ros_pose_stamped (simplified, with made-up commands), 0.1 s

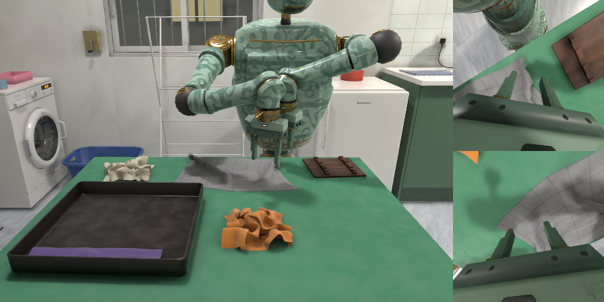R 482 -73 90, -1 -2 -100, -38 -93 2, 60. L 319 -9 85, -16 0 -99, 63 77 -10, 48. Base. Camera 1457 -118 479, -93 -7 -36, -7 100 -1
right_pose: {position: {x: 0.4817, y: -0.0735, z: 0.0898}, orientation: {x: 0.981, y: -0.192, z: -0.004, w: 0.009}}
right_gripper: {position: 0.0601}
left_pose: {position: {x: 0.3188, y: -0.0091, z: 0.0853}, orientation: {x: -0.337, y: -0.938, z: 0.027, w: 0.077}}
left_gripper: {position: 0.0475}
base: {forward: 0.0000, left: 0.0000, turn_left: 0.000}

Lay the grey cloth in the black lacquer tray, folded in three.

right_pose: {position: {x: 0.4864, y: -0.0529, z: 0.0833}, orientation: {x: 0.993, y: -0.118, z: -0.004, w: 0.004}}
left_pose: {position: {x: 0.3141, y: -0.0125, z: 0.0818}, orientation: {x: -0.279, y: -0.956, z: 0.025, w: 0.086}}
base: {forward: 0.0000, left: 0.0001, turn_left: 0.000}
